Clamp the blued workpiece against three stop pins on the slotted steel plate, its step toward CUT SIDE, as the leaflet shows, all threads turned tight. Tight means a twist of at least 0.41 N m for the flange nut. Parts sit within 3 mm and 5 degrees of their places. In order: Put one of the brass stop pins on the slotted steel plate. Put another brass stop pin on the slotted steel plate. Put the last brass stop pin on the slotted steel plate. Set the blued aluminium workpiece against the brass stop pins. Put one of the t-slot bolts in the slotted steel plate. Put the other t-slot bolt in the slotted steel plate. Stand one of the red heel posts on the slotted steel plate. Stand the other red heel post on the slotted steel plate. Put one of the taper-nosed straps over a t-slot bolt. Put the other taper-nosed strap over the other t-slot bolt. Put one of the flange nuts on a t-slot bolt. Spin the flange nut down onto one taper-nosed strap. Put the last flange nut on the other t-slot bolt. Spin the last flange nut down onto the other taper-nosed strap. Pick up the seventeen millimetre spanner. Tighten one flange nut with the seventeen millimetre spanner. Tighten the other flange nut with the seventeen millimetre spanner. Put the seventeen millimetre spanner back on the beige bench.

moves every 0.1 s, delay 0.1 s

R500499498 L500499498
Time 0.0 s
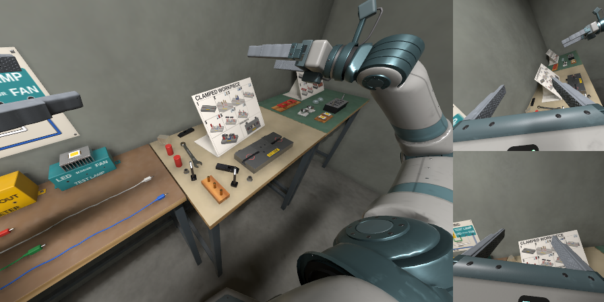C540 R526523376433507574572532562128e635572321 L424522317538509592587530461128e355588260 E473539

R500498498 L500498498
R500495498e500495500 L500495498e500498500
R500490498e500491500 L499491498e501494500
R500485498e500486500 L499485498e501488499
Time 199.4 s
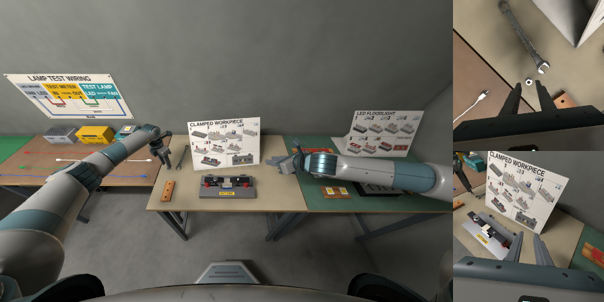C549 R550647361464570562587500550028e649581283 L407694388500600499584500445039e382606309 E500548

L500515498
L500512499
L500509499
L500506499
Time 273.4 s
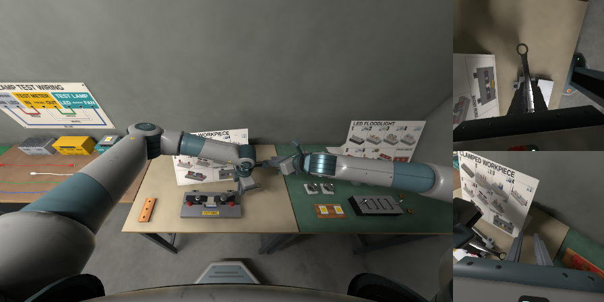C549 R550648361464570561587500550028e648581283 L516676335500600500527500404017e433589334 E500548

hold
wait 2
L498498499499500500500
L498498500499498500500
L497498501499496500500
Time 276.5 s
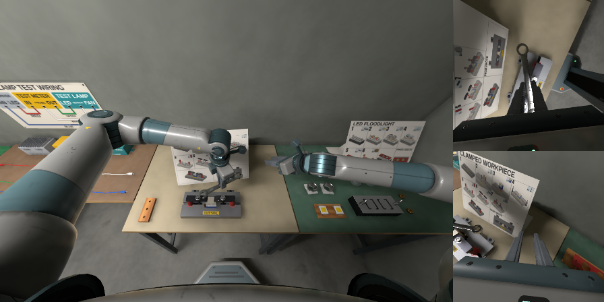C549 R550648361464570562587500550028e648581283 L491656333501600500547500412017e406576333 E500548

L430491497499487500500
L430494500499487500500e437490467
L430497502500487500500e440489464
L431500504500487501500
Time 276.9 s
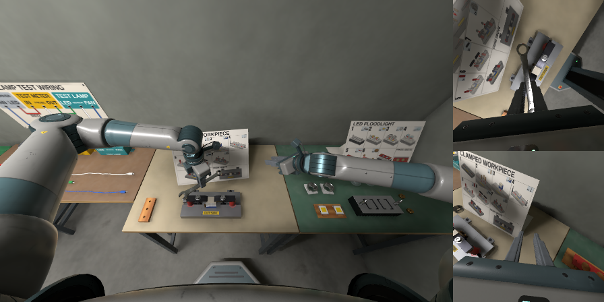C549 R550648361464570562587500550028e649581283 L468653333501600500560499420017e384573324 E500548

L432502506500486501500
L433505509500486501500
L433508512500486500500
L434511516500486500500
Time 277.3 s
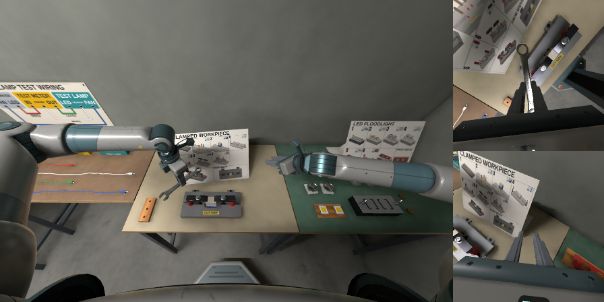C549 R550648361464570562587500550028e649581283 L446654335500600500572499430017e366571311 E500548

L435514519500485500500e469498465
L438518523501485501500e477499472
L441521527501485501500
L446525531501485501500
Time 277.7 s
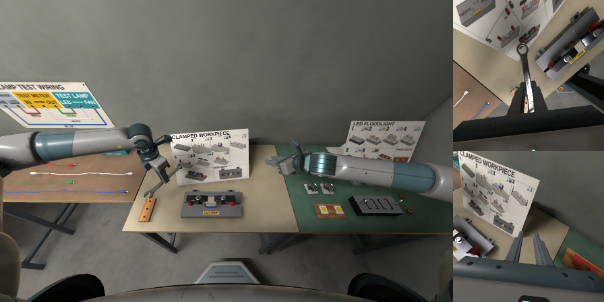C549 R550647361464570562587500550028e649581284 L425658342501600499582499443017e355570298 E500548

L451528535501485501500
L458532539501485501500
L465535544501485501500
L476539547501486500500
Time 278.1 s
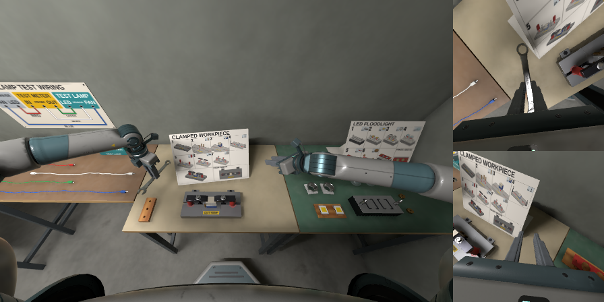C549 R550648361465570562587500550028e649581284 L408668353500600499591499458017e352573295 E500548

L485541549501486500500
L496542550501487501500e538526535
L504542549501488501500e544527537
L510540544501489501500e546527535
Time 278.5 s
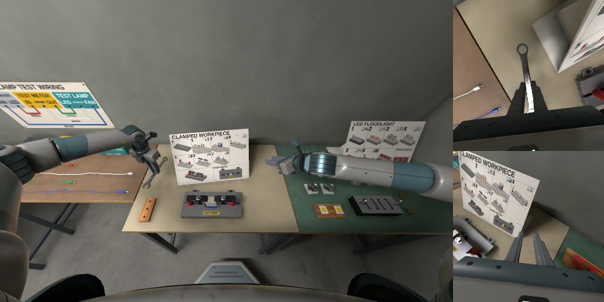C549 R550648361465570562587500550028e649581284 L401681369501600499596499473017e360580302 E500548

L513536537501491501500e545526530
L512532528501492501500e539524522
L509526520502493501500e532521517
L506518510e521515511
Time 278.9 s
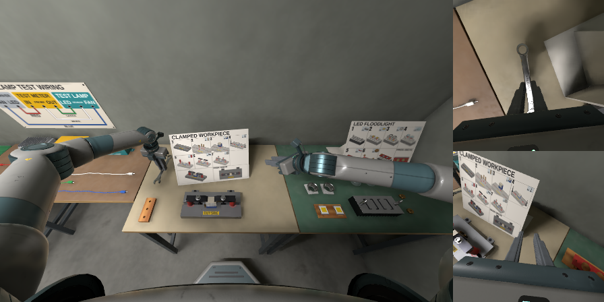C549 R550648361465570562587500550028e649581283 L404694382500600499599500484017e374588312 E500548

hold
L502502501
hold
hold
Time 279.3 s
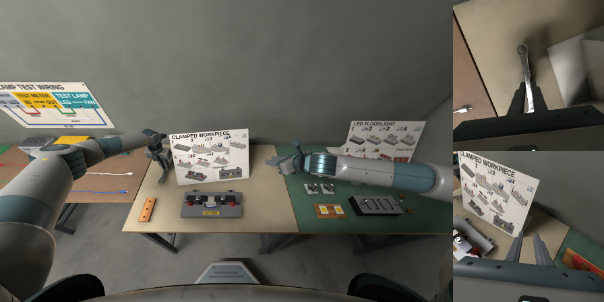C549 R550647361464570562587500550028e649581283 L405699385500600500599500488017e378591314 E500548

hold
hold
hold
L501499499
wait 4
L500500499
L500503499499500499500
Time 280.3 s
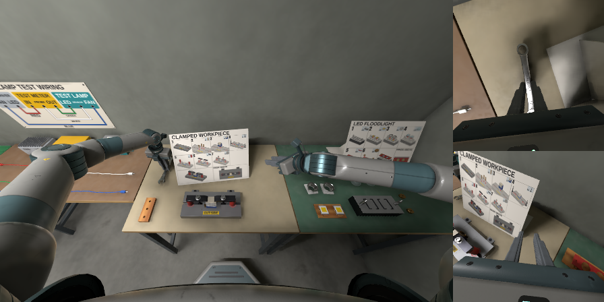C549 R550647361464570562587500550028e649581283 L406699385500600500599500488017e379592314 E500548

L500505499
L500505499
L501503499
L500502500
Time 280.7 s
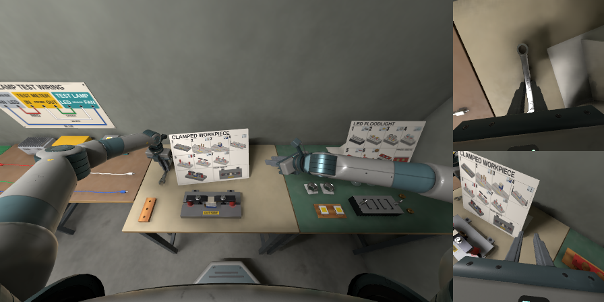C549 R550647361464570562587500550028e649581283 L406701385500600499599499488017e380593315 E500548

hold
L500500499
hold
hold
L500499499500500500513
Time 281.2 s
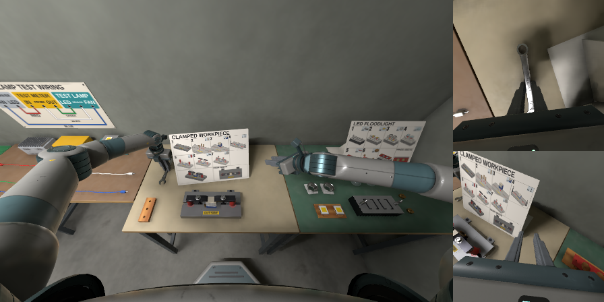C549 R550647361464570562587500550028e649581283 L406702386500600499599499488017e380593315 E500548

hold
hold
hold
L500494498
L500484498
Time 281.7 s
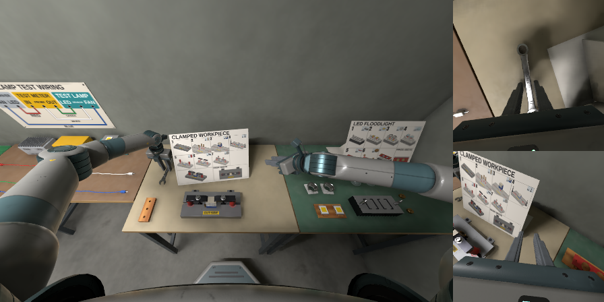C549 R550647361464570562587500550028e649581283 L406702386500600499599499488030e381594315 E500548

L499470499
L498459498
L499453498
L499452499501500500500
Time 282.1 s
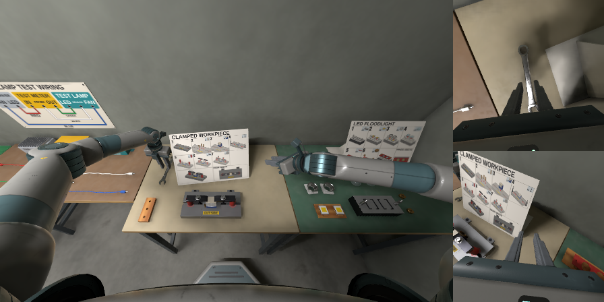C549 R550647361464570562587500550028e649581283 L406694386500600499599500488030e377589314 E500548

L500456499
L500462499500500500500
L501471499499500500500
hold
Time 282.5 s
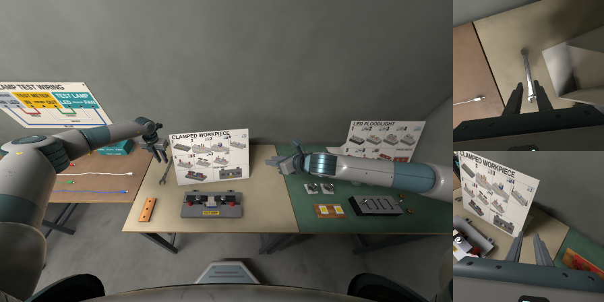C549 R550647361464570562587500550028e649581283 L406680386500600501599500488030e372581313 E500548

hold
hold
hold
hold
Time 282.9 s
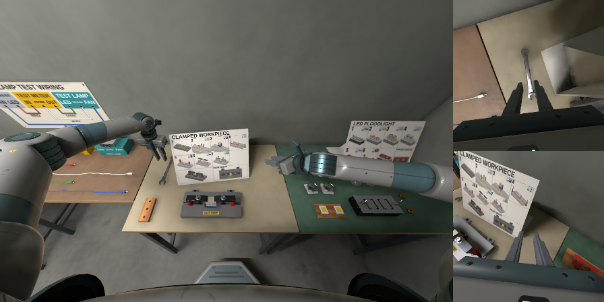C549 R550647361464570562587500550028e649581283 L406676386500600500599500488030e371579313 E500548

hold
hold
hold
hold
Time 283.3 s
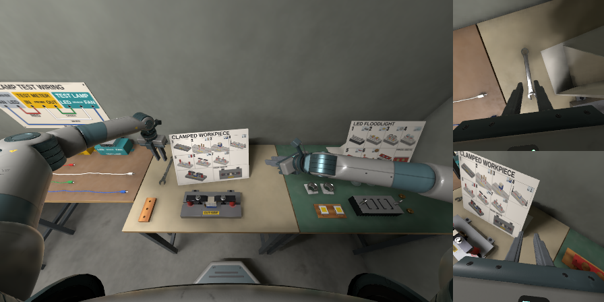C549 R550647361464570562587500550028e649581283 L406676386500600500599500488030e371579313 E500548

hold
hold
hold
hold
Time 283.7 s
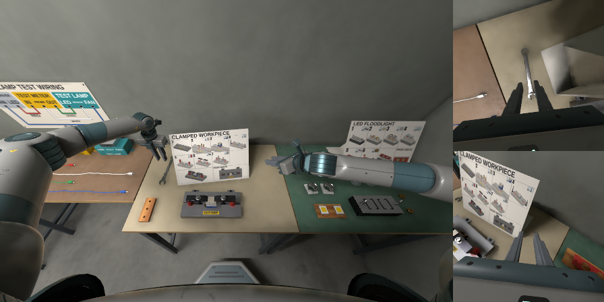C549 R550647361464570562587500550028e649581283 L406676386500600500599500488030e371579313 E500548

done
